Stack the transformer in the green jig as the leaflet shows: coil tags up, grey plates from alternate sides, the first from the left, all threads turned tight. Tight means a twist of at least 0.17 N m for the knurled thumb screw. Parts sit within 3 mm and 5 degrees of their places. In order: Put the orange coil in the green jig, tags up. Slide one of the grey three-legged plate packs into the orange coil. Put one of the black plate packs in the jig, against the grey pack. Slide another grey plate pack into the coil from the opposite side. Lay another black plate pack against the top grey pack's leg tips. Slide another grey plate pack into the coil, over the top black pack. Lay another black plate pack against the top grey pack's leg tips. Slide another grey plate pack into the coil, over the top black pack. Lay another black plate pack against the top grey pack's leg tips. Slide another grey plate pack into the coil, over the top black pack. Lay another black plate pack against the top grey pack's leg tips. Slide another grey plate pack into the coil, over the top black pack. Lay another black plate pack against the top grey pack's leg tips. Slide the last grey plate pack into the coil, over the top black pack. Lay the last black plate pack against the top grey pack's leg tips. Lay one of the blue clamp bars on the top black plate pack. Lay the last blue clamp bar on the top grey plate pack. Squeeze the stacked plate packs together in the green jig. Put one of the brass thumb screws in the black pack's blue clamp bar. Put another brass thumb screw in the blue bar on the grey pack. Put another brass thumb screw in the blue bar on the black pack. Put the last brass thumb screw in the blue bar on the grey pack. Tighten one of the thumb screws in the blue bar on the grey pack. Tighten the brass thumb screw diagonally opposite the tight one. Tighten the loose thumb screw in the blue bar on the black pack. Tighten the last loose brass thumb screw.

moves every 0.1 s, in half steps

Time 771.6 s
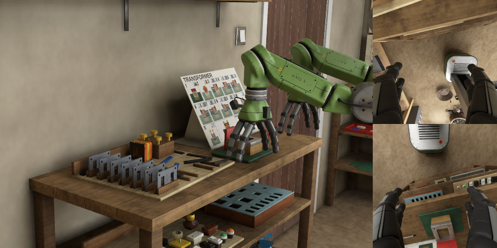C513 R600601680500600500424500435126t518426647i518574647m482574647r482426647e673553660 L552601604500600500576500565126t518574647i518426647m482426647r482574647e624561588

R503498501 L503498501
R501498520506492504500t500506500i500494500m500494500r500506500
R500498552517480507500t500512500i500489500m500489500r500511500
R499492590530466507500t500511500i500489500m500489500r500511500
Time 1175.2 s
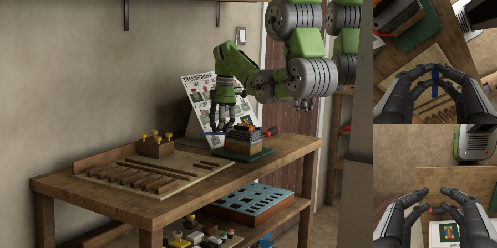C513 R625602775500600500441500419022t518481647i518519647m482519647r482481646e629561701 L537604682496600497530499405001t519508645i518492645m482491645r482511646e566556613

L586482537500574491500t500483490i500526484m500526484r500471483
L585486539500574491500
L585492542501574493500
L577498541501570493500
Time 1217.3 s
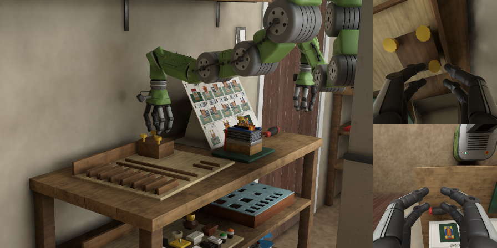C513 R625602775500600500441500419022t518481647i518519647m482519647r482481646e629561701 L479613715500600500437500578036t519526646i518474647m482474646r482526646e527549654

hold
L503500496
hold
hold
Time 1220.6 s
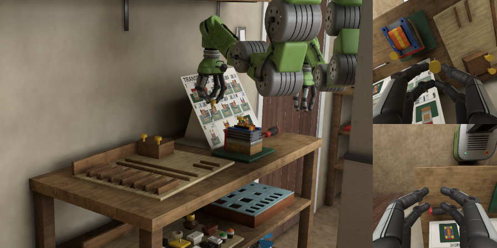C513 R625602775500600500441500419022t518481647i518519647m482519647r482481646e629561701 L528585718499600500417499445018t519517645i518483646m482495642r482505642e554539647

L574512500499444498500
L553508502499458498500e521504501
L533506499499474498500e511510503
L515502499499488498500e505508502
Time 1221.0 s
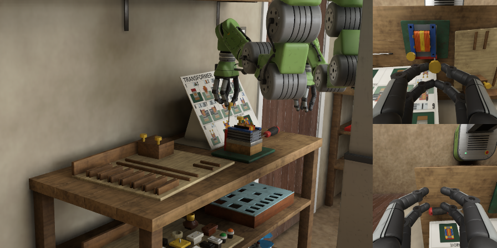C513 R625602775500600500441500419022t518481647i518519647m482519647r482481646e629562701 L541588719499600500439499421018t519517645i518483646m482495642r482505642e560540645

hold
hold
L500498496
hold
hold
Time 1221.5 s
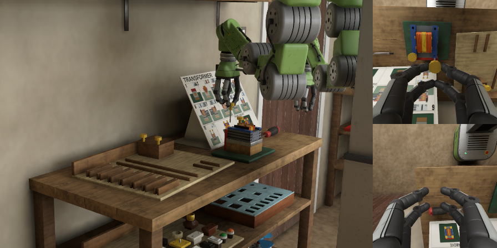C513 R625602775500600500441500419022t518481647i518519647m482519647r482481646e629562701 L541588719500600499440499420018t519517645i518483646m482495642r482505642e560540646

hold
L501500497
L503502496t500479491i500532483
L504504495
L504504494
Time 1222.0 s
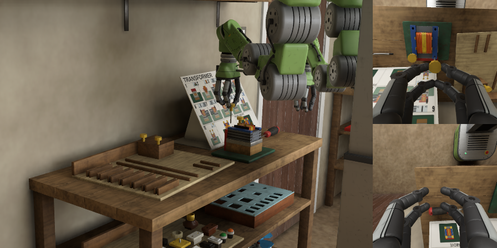C513 R625602775500600500441500419022t518481647i518519647m482519647r482481646e629562701 L542589719500600499440499420018t519517646i518483646m482495642r482505642e560541645

L502504495
L503504496
hold
hold
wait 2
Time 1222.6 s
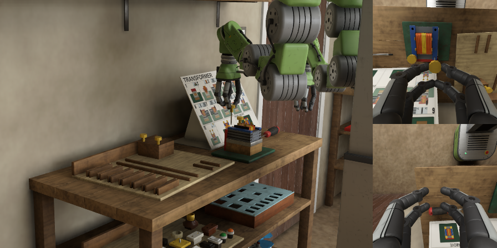C513 R625602775500600500441500419022t518481647i518519647m482519647r482481646e629562701 L542590719500600499440499420018t519517646i518483646m482495642r482505642e560542645

hold
L500500496
L498502496
L499504498
L499506498
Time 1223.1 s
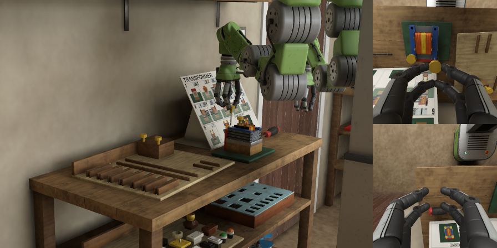C513 R625602775500600500441500419022t518481647i518519647m482519647r482481646e629562701 L542591719500600499440499420018t519517646i518483646m482495642r482505642e560542645

L501508497
L500510496
L500510496
L501510497
